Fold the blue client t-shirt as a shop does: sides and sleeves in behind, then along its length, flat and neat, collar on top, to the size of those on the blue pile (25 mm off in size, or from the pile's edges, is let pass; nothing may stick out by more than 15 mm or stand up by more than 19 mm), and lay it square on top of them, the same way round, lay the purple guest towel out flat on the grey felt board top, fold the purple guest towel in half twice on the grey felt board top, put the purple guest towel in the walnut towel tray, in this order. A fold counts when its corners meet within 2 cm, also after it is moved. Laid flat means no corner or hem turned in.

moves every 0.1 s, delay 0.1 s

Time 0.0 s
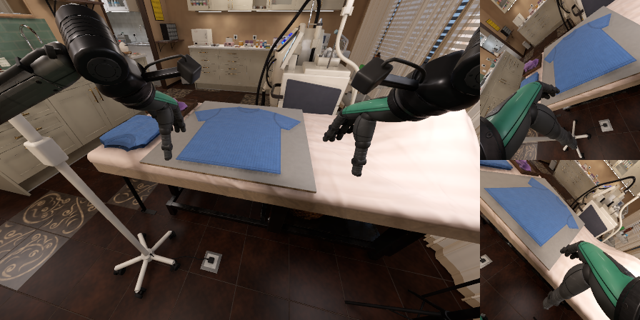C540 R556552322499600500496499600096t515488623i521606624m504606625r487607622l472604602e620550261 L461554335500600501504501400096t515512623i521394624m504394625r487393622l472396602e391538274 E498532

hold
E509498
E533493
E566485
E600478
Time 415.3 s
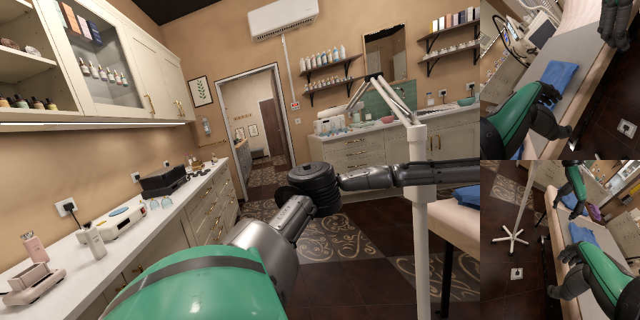C510 R600577221501600500567499574059t515510625i521584626m504584626r488585621l472587609e557541123 L625578273511599501421508560059t515490625i521416625m504415625r488415621l472414609e532539333 E579508

B476501508
B487501504
hold
hold
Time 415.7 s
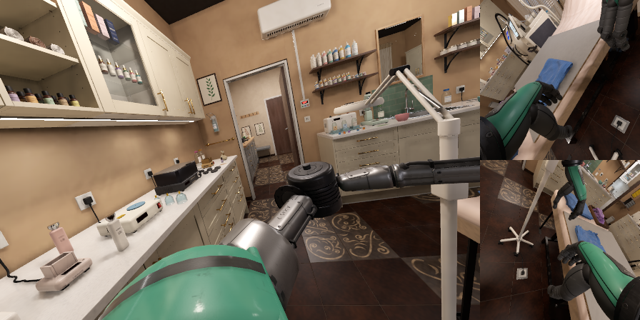C510 R600577221501600500567499574059t515510625i521584626m504584626r488585621l472587609e557541123 L625577273511599501421508560059t515490625i521416625m504415625r488415621l472414609e532539334 E579508

hold
hold
hold
hold
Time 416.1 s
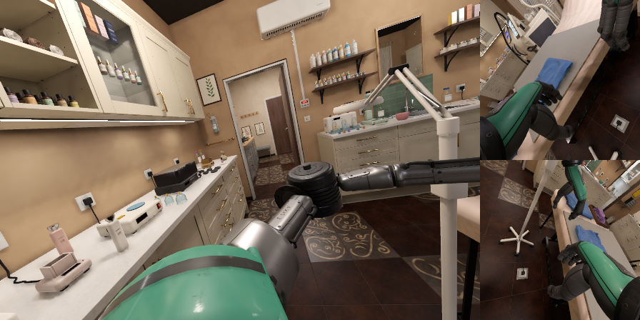C510 R600578221500600500567500574059t515510625i521584626m504584626r488585621l472587609e556541123 L625578272510599501421508561059t515490625i521416625m504415625r488415621l472414609e531539333 E579508

hold
hold
E493499
E471496
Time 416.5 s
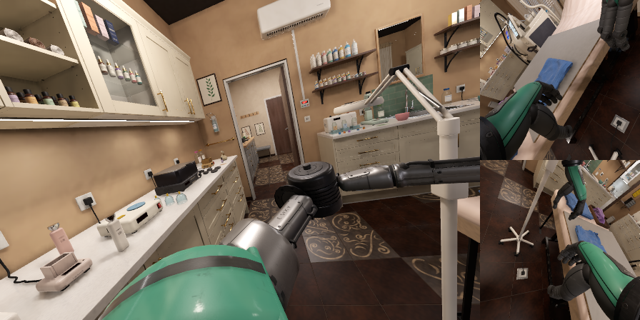C510 R600578221500600500567500574059t515510625i521584626m504584626r488585621l472587609e556541123 L625578273511599501421508561059t515490625i521416625m504415625r488415621l472414609e531539333 E579508

E443492
E422489
E423489
E446492
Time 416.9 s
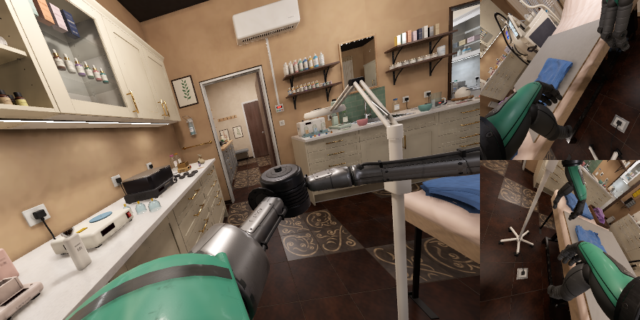C511 R600577240500600500552500585059t515510625i521584626m504584626r488585621l472587609e574540135 L615577294510599503411508545059t515490625i521416625m504415625r488415621l472414609e512539337 E569507

hold
hold
hold
hold
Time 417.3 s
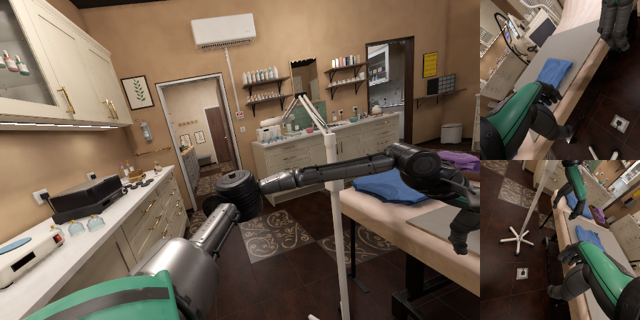C512 R596577258500600500535500594059t515510625i521584626m504584626r488585621l472587609e591540150 L601577315510599505404508528059t515490625i521416625m504415625r488415621l472414609e491538338 E558505

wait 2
R503499502500501500500r500499500 L499499500500497500500r500501500
R506498504501503499500t500501500i500499500l500499500 L499498500500494499500r500502500l500501500
R510497507501505499500t500504500m500498500r500499500 L499497501500490499500t500496500i500503500m500501500
R514496510502506499500t500501500r500498500l500499500 L499496501499487499500t500499500i500502500m500502500r500502500l500501500
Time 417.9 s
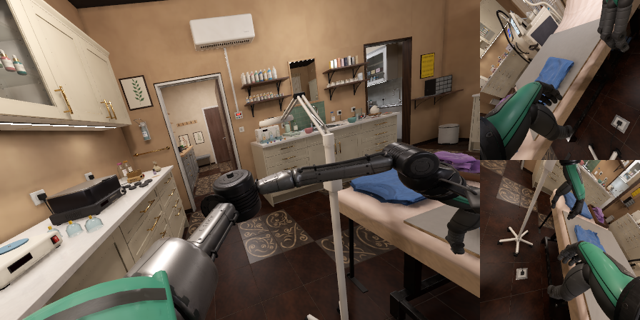C512 R597577259501600501537499593059t515510625i521584626m504584626r488585621l472586609e591540151 L600577315510599505403508523059t515490625i521416625m504415625r488416621l472414609e490538338 E558505

R518496512502507499500t500503500i500499500l500499500 L499495502499484499500t500497500i500502500
R520496514502508498500t500507499i500496499m500497499r500498500l500498500 L498495502499482499500t500493499i500504500m500503499r500502500l500502500
R521495514502509498500t499500500i500500499m500499500 L498495502499480498500t500499500i500501500m500501500
R521495514502509498500t500504500i500497500m500497500r500498500l500498500 L498495502499480498500t500495500i500504500m500503500r500502500l500502500
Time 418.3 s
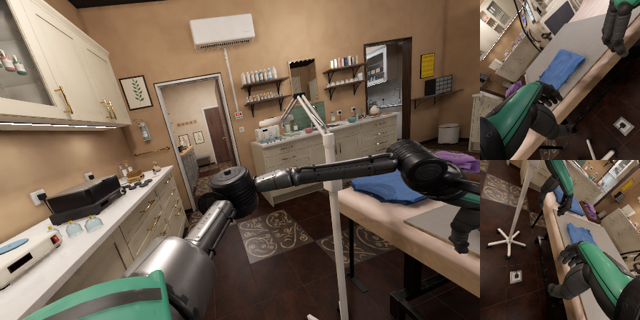C512 R604575264502600503546496589052t515514624i521582625m504581625r488583621l472584609e593540156 L600575316510599506401510502053t515486625i521419625m504418625r488418621l472415609e489536338 E558505

R521495514502509498500t500498500i500499500m500499500 L498494501499481499500t500502500i501500500m500502500e503490497
R521495515503509498500i500498501r500498500l500499500 L498495501499481499500t500501500i500501500m500502500r500502500l500502500
R521494515503509498500t500499500i500499500l500499500 L499495501499480499500l500501500
R520495514502509498500t500501500i500498500m500499500r500498500l500498500e502494515 L499495501499480499500t500499500i500501500m500502500r500502500l500502500
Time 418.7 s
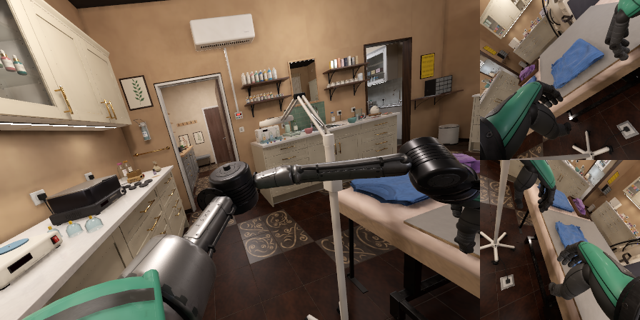C512 R613573270505600506557493582050t515515624i521580625m504579625r488581621l472582609e594539163 L599573317511599507404512474049t515485624i521421625m504420625r488420621l472418609e490533337 E558505

R521495514502509498500t500504500 L499495501500481499500t500496500i500502500m500501500
R521495514502509498500t500502500i500498500m500498500r500498500 L498495502500481498500t500498500m500502500r500502500
R518496513502508498500t500504500i500498500l500499500 L498495501499483498500t500496500i500502500r500501500
R516496511502507498500t500499500i500499500 L498495501499485499500t500501500i500501500m499500500r500501500l500501500
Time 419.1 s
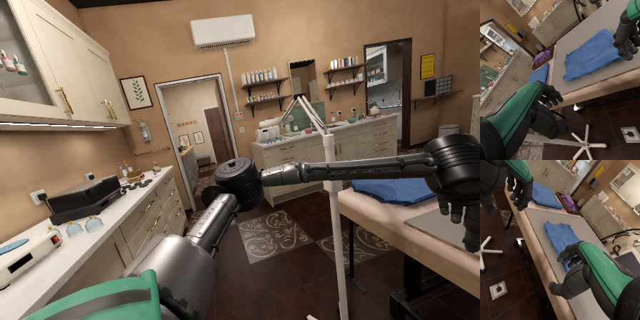C512 R622572277508599508567489574046t515517624i521578625m504578625r488579621l472581609e595538170 L599572318511599509416514448046t515483624i521423625m504422625r488422621l472420609e494531335 E558505

R512497508502505499500t500499500r500499500 L499496501500488500500t500501500m500501500
R508498506501504499500 L499498501500492500500
R504499503 L500499500500496500500
R501499501
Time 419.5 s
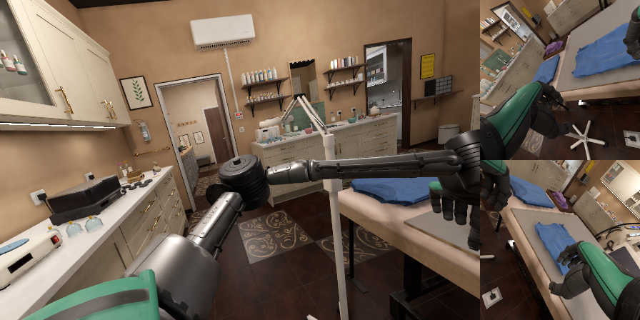C512 R628570281510599509572487568045t515517624i521577625m504577625r488578621l472580609e596537175 L598570318510599509426514434045t515483624i521423625m504423625r488422621l472420609e497530333 E558505

hold
hold
E494501
E477503
E449505
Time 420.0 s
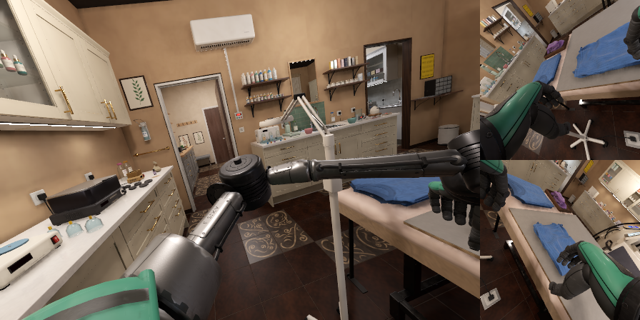C512 R628570281510599509572486567045t515517624i521577625m504577625r488577621l472580609e596537175 L598570318510599510427514433045t515483624i521423625m504423625r488422621l472420609e497529333 E558505

E417509
E387512
E362515
E344517
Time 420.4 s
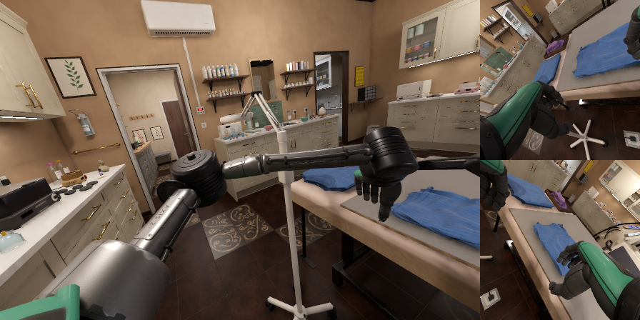C517 R609568315507599512551486585045t515517624i521577625m504577625r488577621l472580609e607536204 L570568342507599512449514415045t515483624i521423625m504423625r488422621l472420609e468528328 E542507

E334518
E332518
E339517
E355515
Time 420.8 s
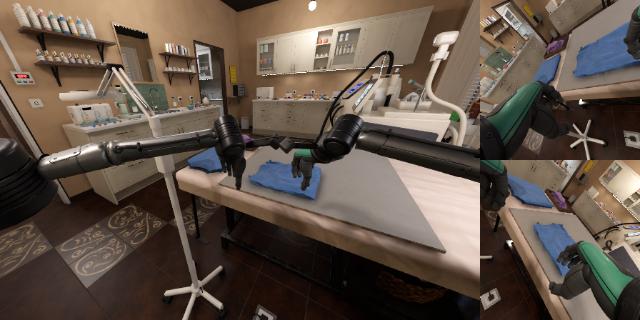C525 R533565363499599514488486598045t515517624i521577625m504577625r488577621l472580609e600533275 L486566361498599514512514402045t515483624i521423625m504423625r488422621l472420609e414525288 E503511

E378513
E407510
E441507
hold
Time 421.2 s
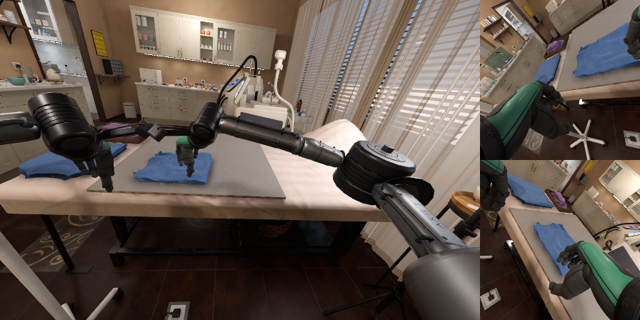C526 R458565361492599511439486578045t515517624i521577625m504577625r488577621l472580609e561532320 L419565334491599511561514422045t515483624i521423625m504423625r488422621l472420609e396524235 E471514

hold
hold
hold
hold
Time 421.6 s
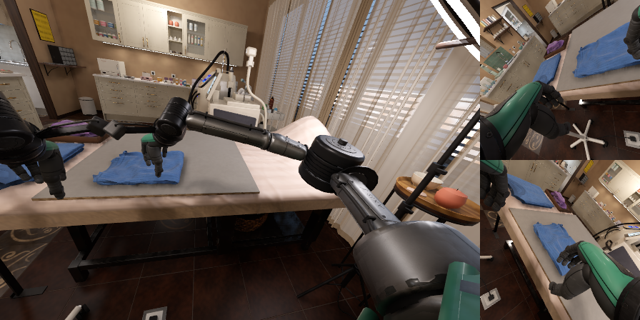C526 R445565356491599510431486571045t515517624i521577625m504577625r488577621l472580609e551532325 L408565325490599510569514429045t515483624i521423625m504423625r488422621l472420609e395524224 E465515

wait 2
B500498504
B499495515
B498490529
B498485542
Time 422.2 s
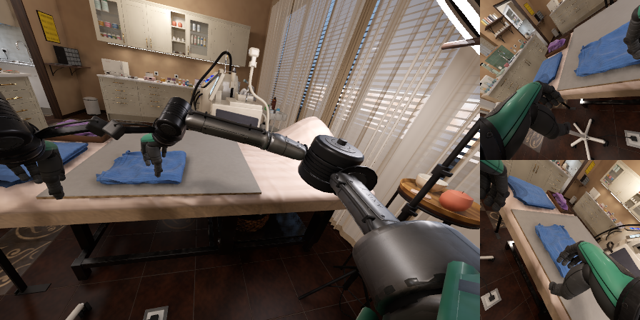C526 R445565356491599510431486571046t515517624i521577625m504577625r488577621l472580609e552532325 L408565325490599510569514429045t515483624i521423625m504423625r488422621l472420609e395524225 E465515

L501499499 B498480553
B498477563
B497475571
B497473576
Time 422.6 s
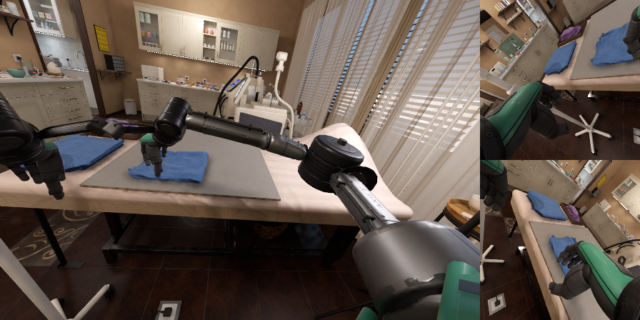C526 R445565356491599510431486571046t515517624i521577625m504577625r488577621l472580609e553532324 L408565325490599510569514429045t515483624i521423625m504423625r488422621l472420609e395524226 E465515

B497472579
B498472579
B498473575
B497475569
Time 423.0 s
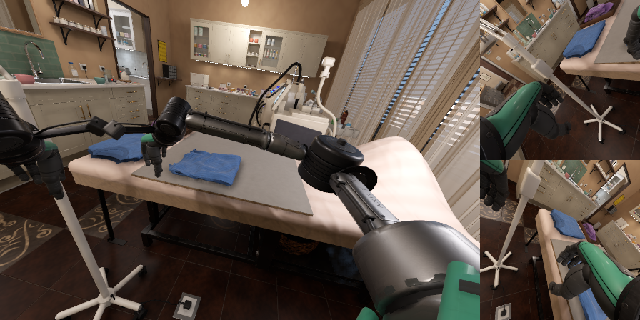C526 R445565356491599510431486571046t515517624i521577625m504577625r488577621l472580609e553532324 L408565325490599510569514429045t515483624i521423625m504423625r488422621l472420609e394524227 E465515

B497478562
B498481552
B498486540
B499491527
